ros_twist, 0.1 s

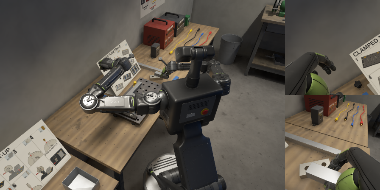R 548 -80 917, 35 34 -87, 69 -72 0, 24, tips 15 27 124, 22 66 125, 6 65 125, -10 42 56, -22 42 51. L 439 373 1130, 44 17 -88, -70 -55 -45, 50, tips 15 -14 124, 24 -79 125, 6 -79 125, -10 -40 66, -22 -39 60. Base. Camera -706 538 1892, 71 -26 -65, -33 -94 1

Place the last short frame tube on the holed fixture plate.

right_twist: {linear: {x: -0.108, y: 0.210, z: 0.040}, angular: {x: 0.00, y: 0.00, z: -0.14}}
right_gripper: {position: 0.009}
right_thumb: {thumb_x: 0.000, thumb_y: 0.000, thumb_z: 0.000}
right_index: {index_x: 0.000, index_y: 0.000, index_z: 0.000}
right_middle: {middle_x: 0.000, middle_y: 0.000, middle_z: 0.000}
right_ring: {ring_x: 0.000, ring_y: 0.000, ring_z: 0.000}
right_little: {little_x: 0.000, little_y: 0.000, little_z: 0.000}
left_twist: {linear: {x: 0.000, y: 0.000, z: 0.000}, angular: {x: 0.00, y: 0.00, z: 0.00}}
left_gripper: {position: 0.051}
left_thumb: {thumb_x: 0.000, thumb_y: 0.000, thumb_z: 0.000}
left_index: {index_x: 0.000, index_y: 0.000, index_z: 0.000}
left_middle: {middle_x: 0.000, middle_y: 0.000, middle_z: 0.000}
left_ring: {ring_x: 0.000, ring_y: 0.000, ring_z: 0.000}
left_little: {little_x: 0.000, little_y: 0.000, little_z: 0.000}
cmd_vel: {linear: {x: 0.000, y: 0.000}, angular: {z: 0.00}}
